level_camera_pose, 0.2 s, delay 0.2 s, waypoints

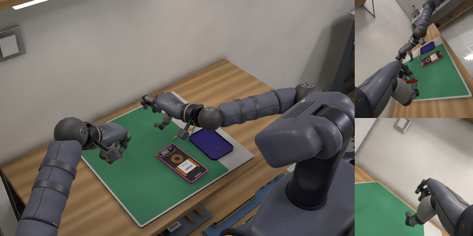R -70 891 1024, -58 74 32, -61 -67 43, 35, tips 16 10 118, 16 76 108, 6 43 74, -10 40 66, -22 39 60. L -138 818 775, 5 99 14, -55 14 -82, 0, tips 18 -36 107, 18 -57 108, 6 -44 66, -10 -42 59, -21 -41 53. Base. Camera 1796, 2 66 75, 100 -2 0
R483723506442574532439433543035t500500500i500500500m500500500r500500500l500500500 L465705444505599514445514418000t500500500i500500500m500500500r500500500l500500500 B500500500

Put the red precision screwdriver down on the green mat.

R486720493435576508440443556014t502517488i502489499l500500499 Lt500495497i500502499r500500501
